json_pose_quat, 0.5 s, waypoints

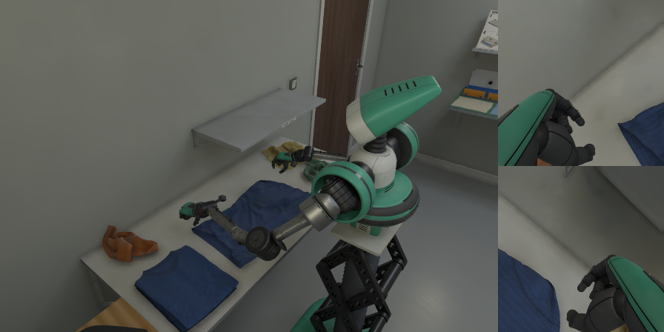R 598 -266 128, 36 2 -93, 93 9 37, 18, tips 15 24 124, 15 70 125, 6 44 74, -10 40 66, -21 39 60. L 649 318 129, 26 -2 -97, -96 9 -26, 17, tips 15 -24 125, 15 -70 125, 6 -43 74, -10 -40 66, -21 -39 59. Base. Camera -347 1074 1170, 55 -64 -53, -77 -64 -2
{"right": {"position": [0.598, -0.266, 0.128], "rotation": [0.130, 0.660, 0.728, 0.133], "gripper": 0.018, "thumb": [0.015, 0.024, 0.124], "index": [0.015, 0.070, 0.125], "middle": [0.006, 0.044, 0.074], "ring": [-0.010, 0.040, 0.066], "little": [-0.021, 0.039, 0.060]}, "left": {"position": [0.649, 0.318, 0.129], "rotation": [0.087, -0.668, 0.733, -0.096], "gripper": 0.017, "thumb": [0.015, -0.024, 0.125], "index": [0.015, -0.070, 0.125], "middle": [0.006, -0.043, 0.074], "ring": [-0.010, -0.040, 0.066], "little": [-0.021, -0.039, 0.059]}, "base": [0.000, 0.000, 0.000]}

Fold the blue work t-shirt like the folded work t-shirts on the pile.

{"right": {"position": [0.682, -0.240, 0.084], "rotation": [0.102, 0.638, 0.755, 0.113], "gripper": 0.028, "thumb": [0.015, 0.017, 0.124], "index": [0.015, 0.077, 0.125], "middle": [0.006, 0.044, 0.075], "ring": [-0.010, 0.040, 0.065]}, "left": {"position": [0.693, 0.276, 0.075], "rotation": [0.065, -0.642, 0.760, -0.079], "gripper": 0.028, "thumb": [0.015, -0.016, 0.125], "index": [0.015, -0.077, 0.125], "ring": [-0.010, -0.040, 0.065], "little": [-0.022, -0.039, 0.060]}}
